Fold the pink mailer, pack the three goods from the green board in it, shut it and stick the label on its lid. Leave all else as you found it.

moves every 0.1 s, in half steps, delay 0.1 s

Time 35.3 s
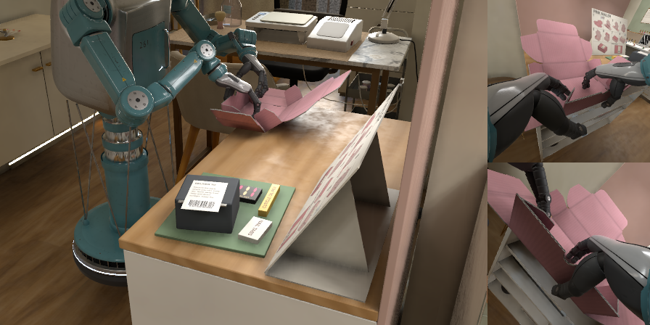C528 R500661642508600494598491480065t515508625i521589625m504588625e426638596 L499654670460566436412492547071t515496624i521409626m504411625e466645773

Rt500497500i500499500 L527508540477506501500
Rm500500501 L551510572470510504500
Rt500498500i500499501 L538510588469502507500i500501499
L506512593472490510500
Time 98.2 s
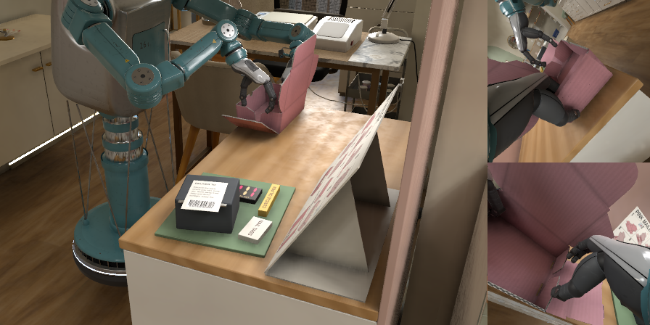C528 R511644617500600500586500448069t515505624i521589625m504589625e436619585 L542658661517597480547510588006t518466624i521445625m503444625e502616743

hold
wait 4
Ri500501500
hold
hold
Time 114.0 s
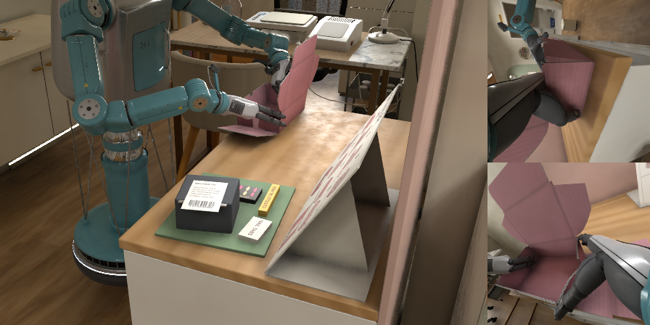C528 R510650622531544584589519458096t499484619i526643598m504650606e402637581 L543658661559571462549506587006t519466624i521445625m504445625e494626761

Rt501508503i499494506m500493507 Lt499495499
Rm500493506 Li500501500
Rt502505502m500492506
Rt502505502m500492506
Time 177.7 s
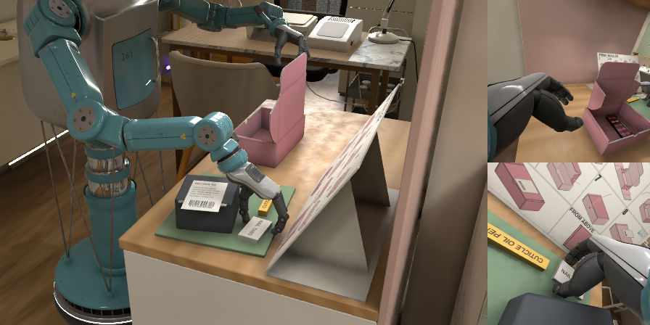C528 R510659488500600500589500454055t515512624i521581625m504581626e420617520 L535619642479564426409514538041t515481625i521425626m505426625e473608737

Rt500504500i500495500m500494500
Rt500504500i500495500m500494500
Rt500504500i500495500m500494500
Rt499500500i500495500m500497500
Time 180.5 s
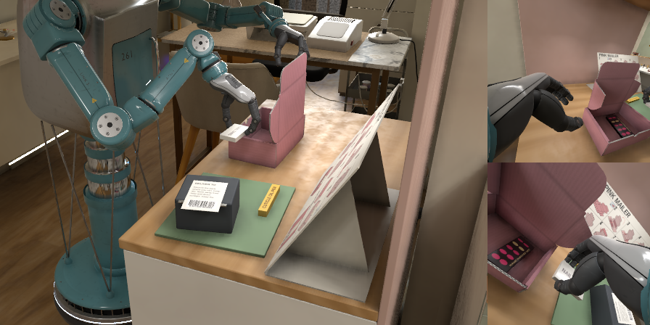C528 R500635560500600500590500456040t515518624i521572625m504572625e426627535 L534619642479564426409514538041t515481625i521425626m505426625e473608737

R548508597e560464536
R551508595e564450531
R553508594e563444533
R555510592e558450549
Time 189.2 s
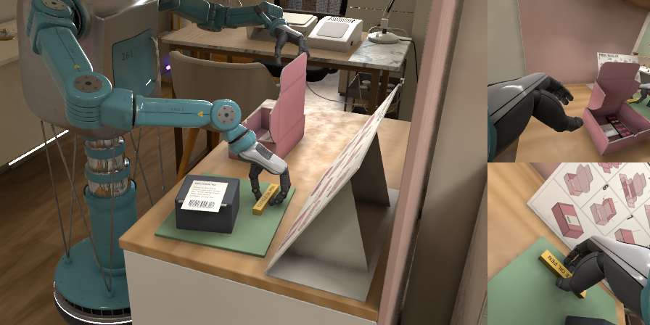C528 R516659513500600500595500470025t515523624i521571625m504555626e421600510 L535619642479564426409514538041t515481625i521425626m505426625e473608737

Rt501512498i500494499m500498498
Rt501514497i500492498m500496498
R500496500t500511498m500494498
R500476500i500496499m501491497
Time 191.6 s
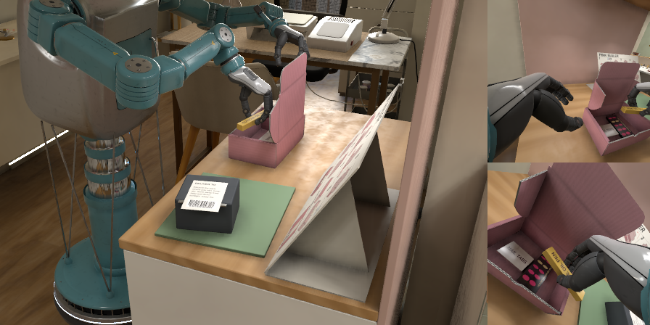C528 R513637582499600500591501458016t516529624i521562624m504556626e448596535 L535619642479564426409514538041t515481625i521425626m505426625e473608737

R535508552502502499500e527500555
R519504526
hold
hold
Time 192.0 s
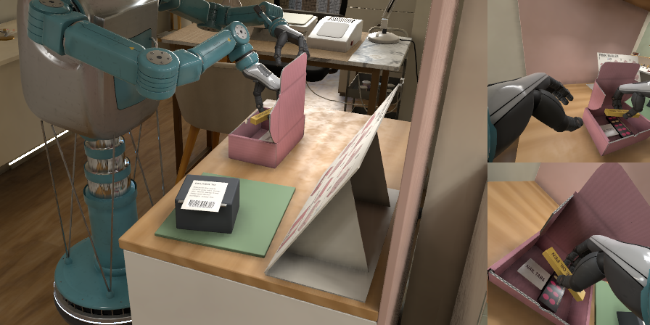C528 R519639591499600500590501457016t515529624i521562624m503556626e452596543 L535619642479564426409514538041t515481625i521425626m505426625e473608737

Rm501489494
R500504500
R500520500
R500540500
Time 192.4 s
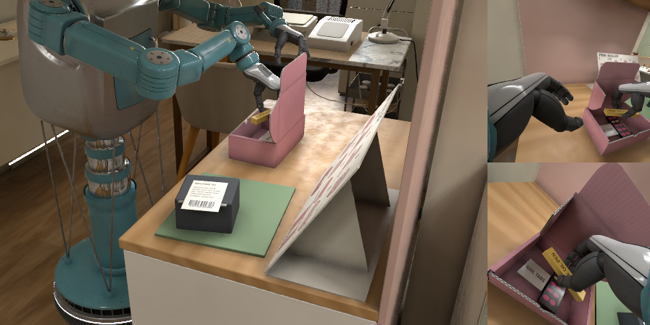C528 R519639591500600500590500457016t515528624i521562624m503555626e452596543 L535619642479564426409514538041t515481625i521425626m505426625e473608737

R500548500
R500548500
R500548500
R500548500
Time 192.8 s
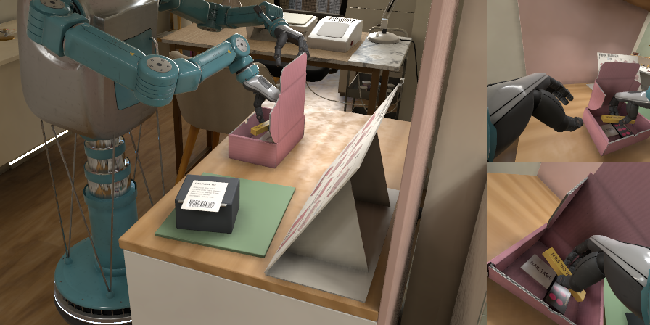C528 R519648591500600500590500457016t515528624i521562624m503555626e451601544 L535619642479564426409514538041t515481625i521425626m505426625e473608737

R500538500
R500528500t496511497m502489494e497506503
hold
R500504500
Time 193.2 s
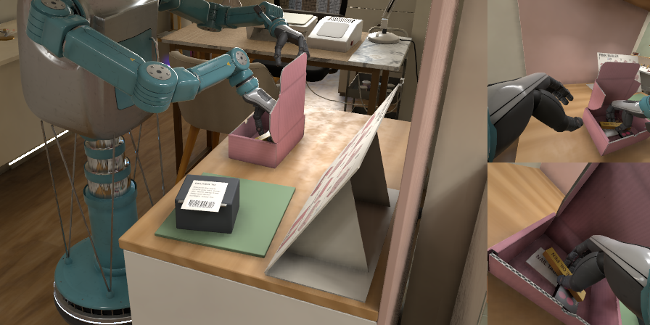C528 R519657591500600500590500457016t515528624i521562624m504555626e449604545 L535619642479564426409514538041t515481625i521425626m505426625e473608737

Rm501490495
hold
hold
Re491528508
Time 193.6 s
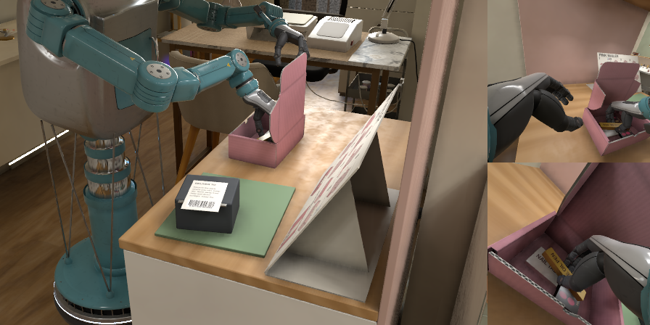C528 R519657591500600500590500457016t515528624i521562624m504555626e449604545 L534619642479564426409514538041t515481625i521425626m505426625e473608737

Re478556518
Re473564527
Re473562533
R500500500e472558538
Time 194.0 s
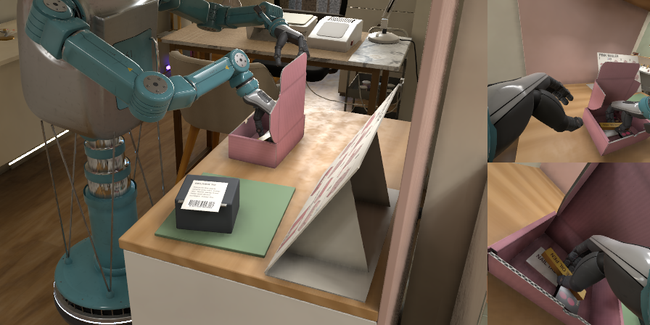C528 R519657591500600500590501457016t515528624i521562624m505556626e444616550 L534619642479564426409514538041t515481625i521425626m505426625e473608737

Re471554544
Re472550548
Re473546553
R500502500499502498500e479530540
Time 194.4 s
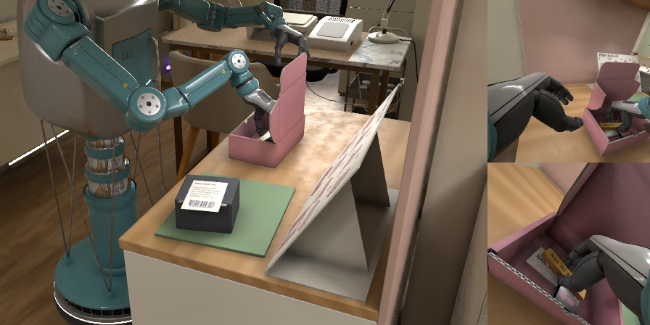C528 R519657591499600500590501457016t515528624i521562624m505556626e440625557 L534619642479564426409514538041t515481625i521425626m505426625e473608737

Re490512519
hold
hold
hold
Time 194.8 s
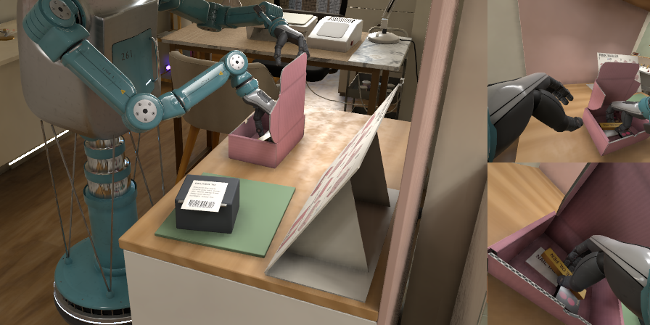C528 R519657591500600500590500456016t515528624i521562624m505556626e438629562 L534619642479564426409514538041t515481625i521425626m505426625e473608737

hold
Le497520490
Le494542477
Le492552468
Le491554464
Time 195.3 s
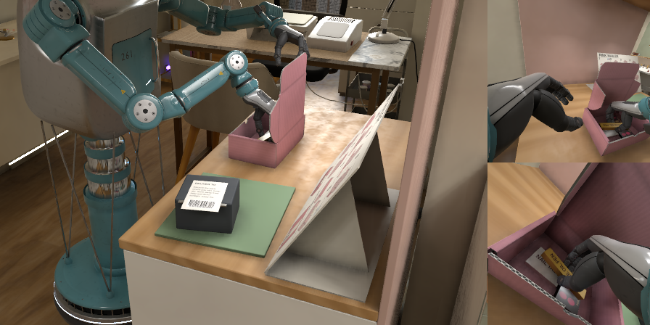C528 R519657591500600500590500456016t515528624i521562624m505556626e438629562 L534619642479563426409514538041t515481625i521425626m505426625e472612735

Le491548461
hold
hold
hold
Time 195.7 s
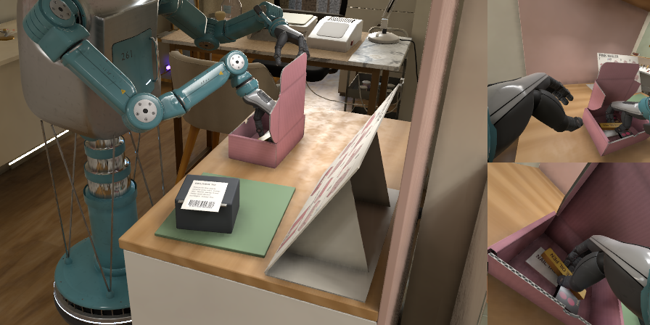C528 R519657591500600500590500456016t515528624i521562624m505556626e438628562 L534619642479563426409514538041t515481625i521425626m505426625e470621728

Rt497510497i500499500
hold
Rt498508498m500492497
R500500500t499503500m500497499
Rt500499500i500501500m500501500e504496492
R500500500i500502500m500501500
Rt500499500i500503500m500502500
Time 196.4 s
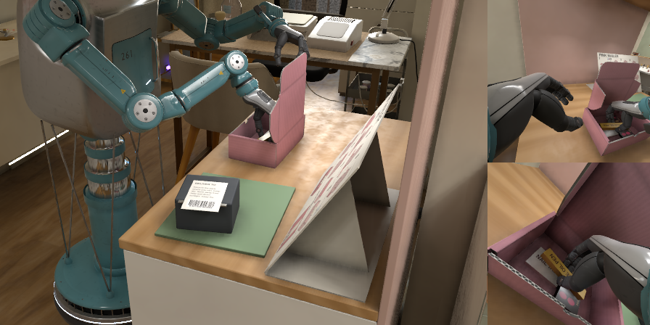C528 R519657591500600500590500456018t515526625i521562624m504557626e438628561 L534619642479564426409514538041t515481625i521425626m505426625e470621728

Rt500498500i500504500m500503500
Rt500495500i500507501m500508500
Rt500491500i500512501m500515499
Rt500495500i500509501m500514499
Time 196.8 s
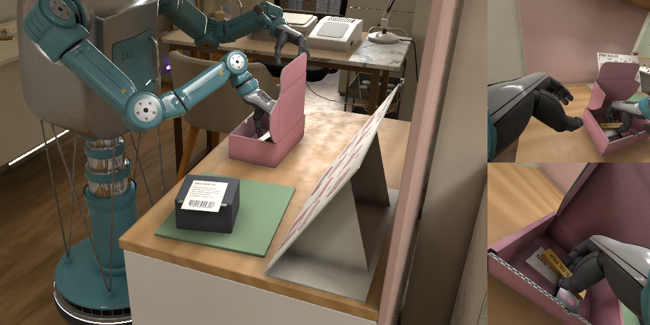C528 R519657591500600500590500456028t515522624i521568624m504562626e438628561 L535619642479564426409514538041t515481625i521425626m505426625e470621728

Rt500498500
Ri500500501
hold
R500494500 L495504497
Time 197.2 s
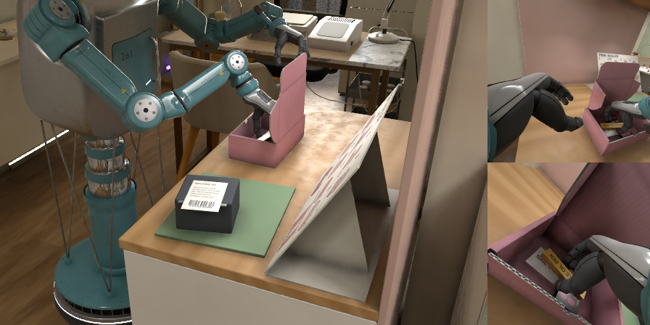C528 R519657591500600500590500456041t515519624i521575625m504574625e438628561 L535619642479564426409514538041t515481625i521425626m505426625e470621728

R500462500e519476479 L471522477493504501500
R496428498503498500500e528462464 L445540455486508501500
R480418485512494496500e508478452 L432548445481508502500
R463426473524490491500e481496436 L429548442481508502500e445552470
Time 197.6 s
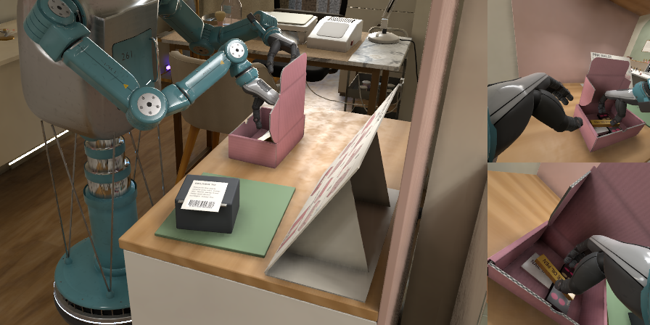C528 R518647590501600502591500458040t515519624i521574626m504574625e441624557 L527625635476558422410516540041t515481625i521425626m505426625e466626727

R453438458530488489500e462500409 L434544435484508503500
R450452448534488488500e443506405 L443536427486506501500
R451472434540492486500e418522412 L456526417486504501500
R453490420543494486500 L464516408488504502500
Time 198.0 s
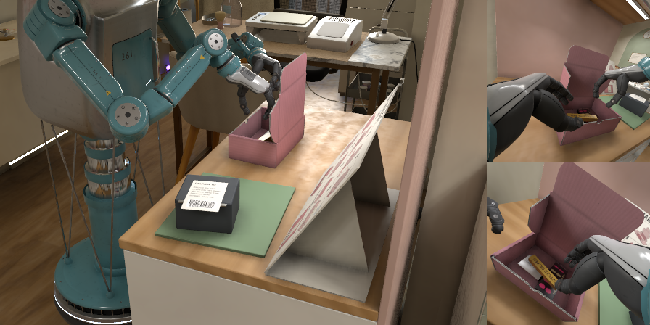C528 R509635582509597525594500465040t515519624i521574626m504574625e434624541 L513633621471548417412520542041t515481625i521425626m505426625e456636720

R454500411543496486500 L467512403490502500500
R455502410544496487500 L468512404490502500500
R459504402547496485500 L470514406490502500500
R468506394550498485500 L474520411492502499500
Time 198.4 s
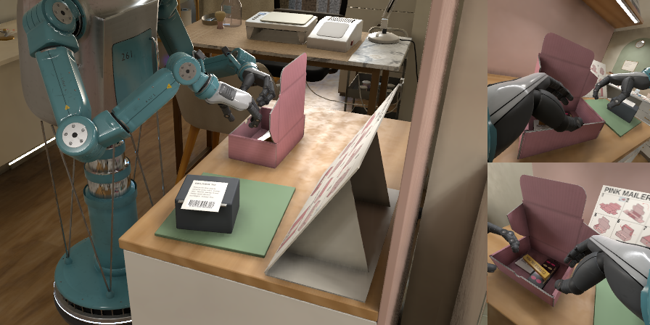C528 R498634562519579558595500469040t515519624i521574626m504574625e403630523 L505636597469540414412523542041t515481625i521425626m505426625e453645701

R492506398544498487500 L483546429494500499500
R523504411534498488500 L496570454
R560504431522500492500 L504568479
R589502445510500497500 L506552492
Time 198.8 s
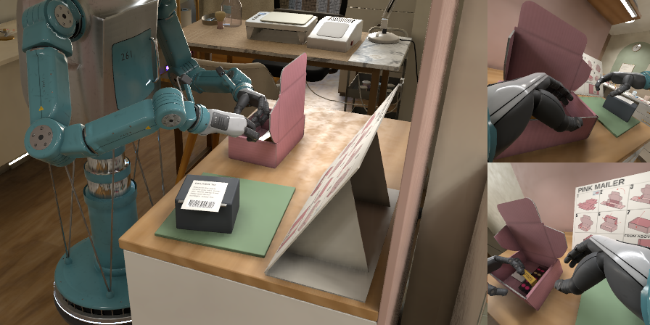C528 R502634543524560576595500470040t515519624i521574626m504574625e398628520 L503647586469538413413524542041t515481625i521425626m505426625e452647694

R603502452506500498500 L504540499
R602502461504500499500 L501530502
R589504492503502500500 L500526503t500499500
R574504525503502500500
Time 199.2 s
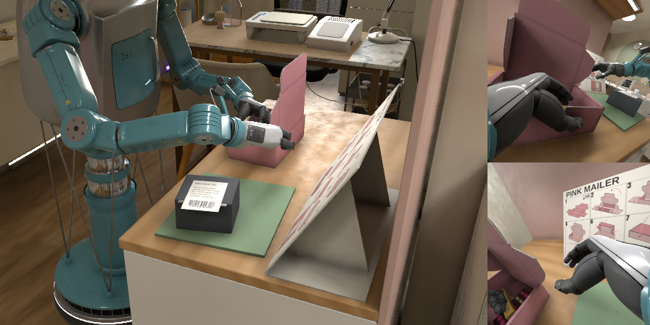C528 R522634535525556579595500470040t515519624i521574626m504574625e419622524 L504652586470541414413525542041t515482625i521425626m505426625e453646694

R548504546
R523502551
R508502535
Lt500498500
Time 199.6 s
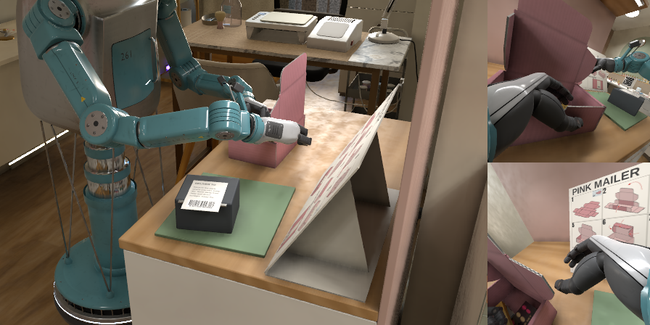C528 R528634543525555579595500470040t515519624i521574626m504574625e424622528 L504652586470541414412523542041t515482625i521425626m505426625e453646694

hold
Lt500497499
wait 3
R504502499
hold
hold
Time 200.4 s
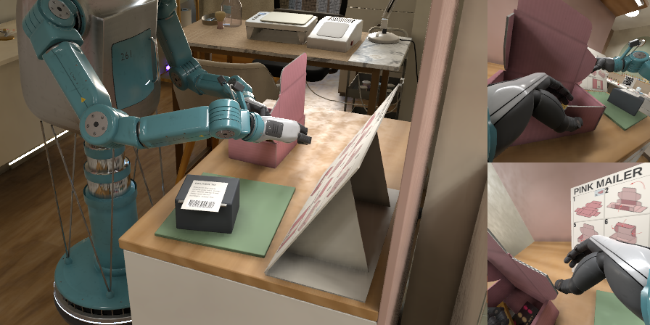C528 R529634544525556579595500469040t515519624i521574626m504574625e424622528 L504652586470541414412523542041t515481624i521425626m505426625e453646694

hold
R486504511500496500500
R469504522500494500500
R462506526498492501500
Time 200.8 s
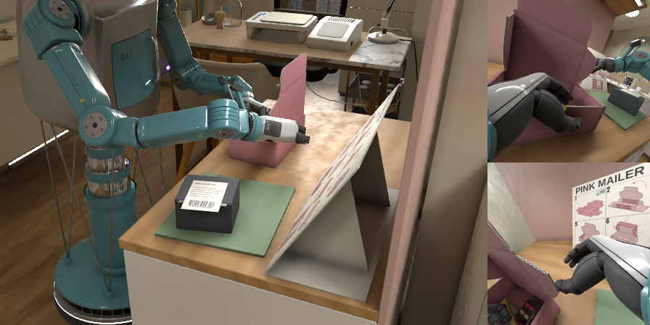C528 R525635546524556580596500471040t515519624i521574626m504574625e421624528 L504652586469541414412523542041t515481624i521425626m505426625e453646694

R467508529498492501500
R473508537498492501500 Lt499497500
R481506544497490500500
R493498545494482499500
